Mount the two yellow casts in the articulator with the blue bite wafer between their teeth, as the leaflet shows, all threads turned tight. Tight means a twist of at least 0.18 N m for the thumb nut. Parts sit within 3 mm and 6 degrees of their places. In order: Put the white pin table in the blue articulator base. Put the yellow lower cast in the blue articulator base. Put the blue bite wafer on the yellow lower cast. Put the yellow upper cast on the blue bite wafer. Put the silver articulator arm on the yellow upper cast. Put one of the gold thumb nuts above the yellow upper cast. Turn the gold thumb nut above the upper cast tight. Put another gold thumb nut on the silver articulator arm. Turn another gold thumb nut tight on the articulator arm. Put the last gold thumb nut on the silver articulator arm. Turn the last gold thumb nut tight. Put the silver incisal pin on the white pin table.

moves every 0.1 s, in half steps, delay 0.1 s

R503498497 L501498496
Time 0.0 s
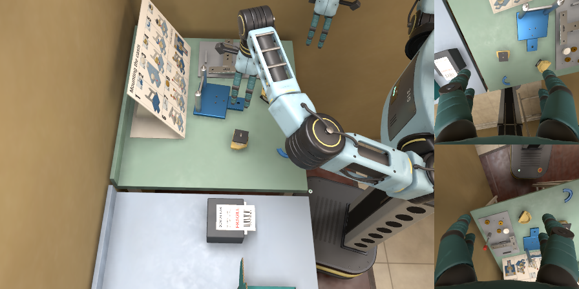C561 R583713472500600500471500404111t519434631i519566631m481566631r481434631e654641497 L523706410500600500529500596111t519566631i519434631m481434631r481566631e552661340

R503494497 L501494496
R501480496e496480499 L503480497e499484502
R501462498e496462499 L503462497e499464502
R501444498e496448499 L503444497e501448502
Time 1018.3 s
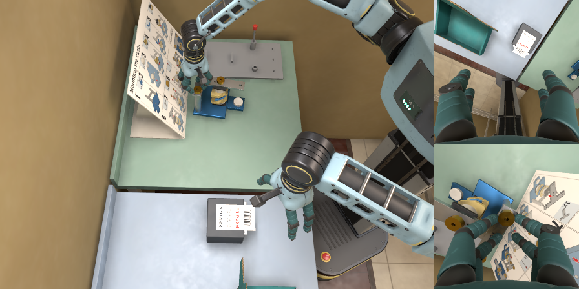C561 R486749441500600500408499462023t519480631i519519631m481516631r481485631e548647449 L539688317500600500456500590111t519566631i519434631m481434631r481566631e607643284

Rt500513496i500482494m500487494r500513494
Rt500511496
Rt500511496i500482493m500493497
Rt500508498i500486496m500497499r500503499
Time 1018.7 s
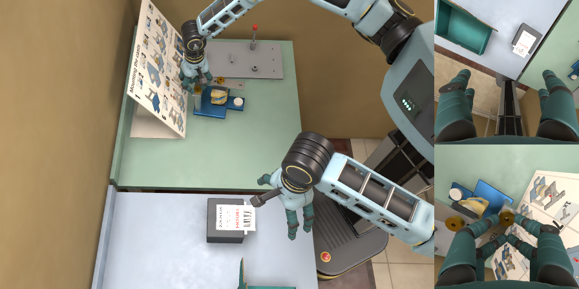C561 R486749441500600500408499462019t519482631i519518631m481507627r481494627e548647449 L538688317500600500456500590111t519566631i519434631m481434631r481566631e607643284

R504496499502498501500t500503500i500495499m500499500r500501500
R502496499502496501500t500499500i500501500m500502500r500499500
R502498499500488500500t500497499i500503499m500504500r500497500
R501498498500482500500t500495499i500505499m500505500r500495500
R501498498500480500500t500494500i500506500m500510503r500488503
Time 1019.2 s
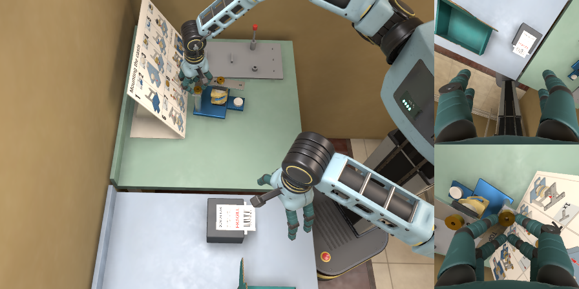C561 R486749441500600500410500456026t519479630i519521631m481510627r481492627e548648449 L539688317500600500456500590111t519566631i519434631m481434631r481566631e607643284

R501498496500482500500t500497500i500504500m500511503r500487503
R501498496500488500500i500501500m500510503r500488503
Ri500499500m500507502
hold
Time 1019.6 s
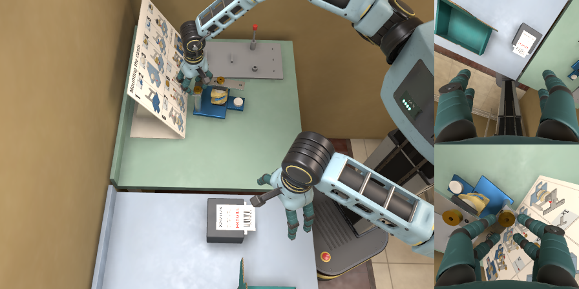C561 R485749441500600500414500449032t519476630i519525631m481521630r481479630e547648449 L539688317500600500456500590111t519566631i519434631m481434631r481566631e607643284

Rt500500501m500503501r500497501
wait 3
R504496499500502500500t500506500i500496500m500495500r500505500
R506496500500508500500
R506496502500516500500t500506500m500495500r500505500
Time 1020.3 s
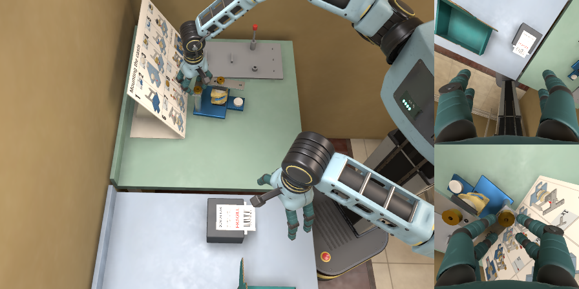C561 R485749441500600500414500449027t519479631i519522631m481522631r481478631e547648449 L539688317500600500456500590111t519566631i519434631m481434631r481566631e607643284

R508498502500524500500i500496501m500495500r500505500
R506498500500522500500t500503499i500498500m500498499r500503499
R506498500500514500500t500507497i500492497m500492497r500508497
R504498499t500510496i500486495m500487495r500513495
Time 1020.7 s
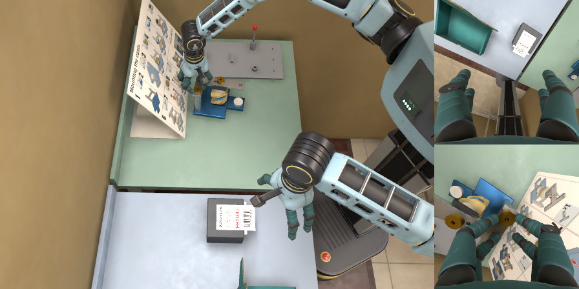C561 R486749441500600500408500460022t519481632i519520631m481517631r481483631e548647449 L539688317500600500456500590111t519566631i519434631m481434631r481566631e607643284

Rt500511496i500484494m500486495r500514495
Rt500511496i500484494r500511496
Ri500484494
hold
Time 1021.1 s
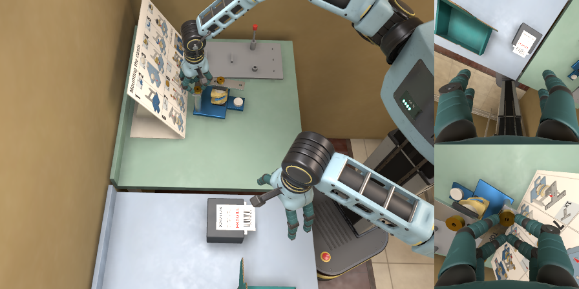C561 R486749442500600500408500461020t519483631i519519631m481507627r481494627e548647449 L539688317500600500456500590111t519566631i519434631m481434631r481566631e607643284

Rt500511496r500504498
hold
Rt500509497i500488496m500497498r500503498
Rt500503499i500496499m500499500r500501500
R502496499500496500500t500499500i500501500m500501500r500499500
R501496498500490500500t500497500i500503500m500503500r500497500
R501498498500484500500t500495500i500505500m500505500r500495500
R501498498500480500500t500494500i500507500m500511502r500488502
R501498498499480502500i500503500m500512503r500487503
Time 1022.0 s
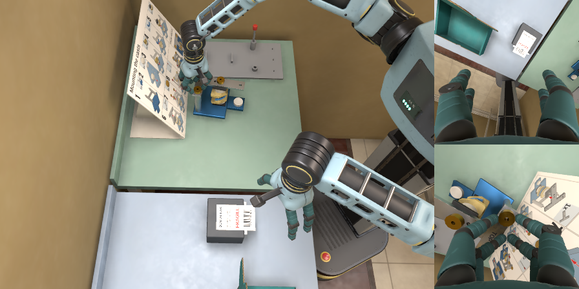C561 R486749441500600500410500456028t519479631i519523631m481510627r481490627e547648449 L539688317500600500456500590111t519566631i519434631m481434631r481566631e607643284

Rt500499500i500500501m500511503r500489503
Ri500498500m500508502r500493502
R504496499500498500500r500496501
hold
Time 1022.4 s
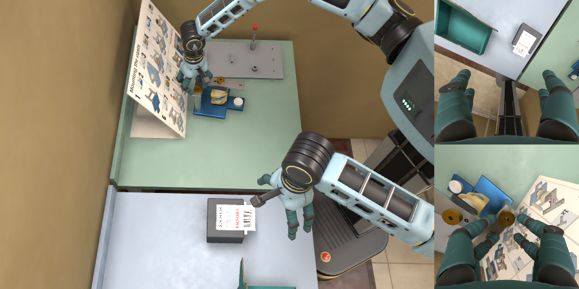C561 R485749441500600500414500449032t519476631i519524631m481521630r481479630e547648449 L539688317500600500456500590111t519566631i519434631m481434631r481566631e607643284

hold
hold
R504498499502504501500t500505500i500495500m500496500r500504500
R504498499502508501500
R506498500500516500500t500505500i500495500
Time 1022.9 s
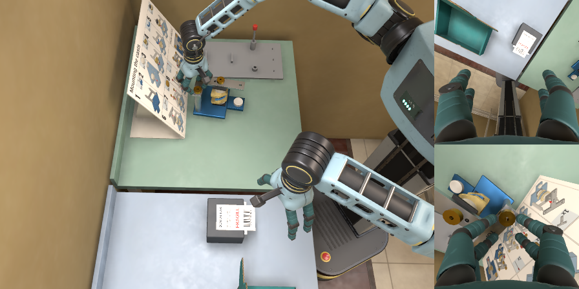C561 R485749441500600500413500450025t519480631i519521631m481521631r481479631e547648449 L539688317500600500456500590111t519566631i519434631m481434631r481566631e607643284

R506498500500524500500t500505500i500499500m500496500r500504500
R506498500500522500500t500500499m500496501r500504501
R506498500500514500500t500499500
Rt500503499i500497499m500499500r500501500
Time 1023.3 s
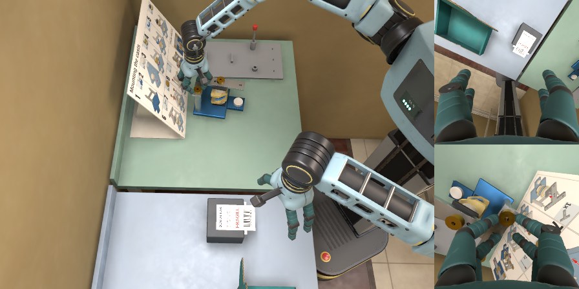C561 R486749442500600500408500460023t519481631i519521631m481517631r481483631e547647448 L539688317500600500456500590111t519566631i519434631m481434631r481566631e607643284

R504498499500502500500t500508498i500490497m500494497r500506497
Rt500511496i500484494m500488494r500512494
Rt500512496i500483494m500487494r500514494
Ri500483494m500490496
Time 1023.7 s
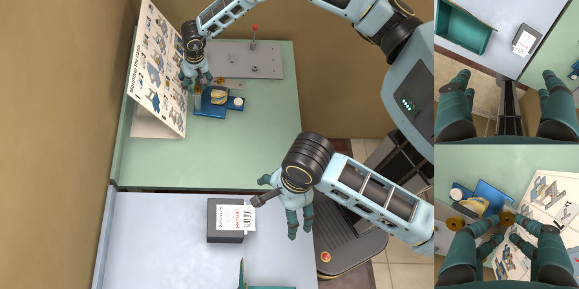C561 R486749442500600500408500462020t519483630i519519631m481508627r481493627e547647448 L539688317500600500456500590111t519566631i519434631m481434631r481566631e607643284

Rr500505498
Rm500496499
Rt500508498i500487496m500497499r500503499
Rt500503500i500496499m500499500r500501500
R502498499500496500500t500499500i500501500m500501500r500499500
R501498498500490500500t500497500i500503500m500503500r500497500
R501498498500482500500t500495499i500505500m500505500r500495500
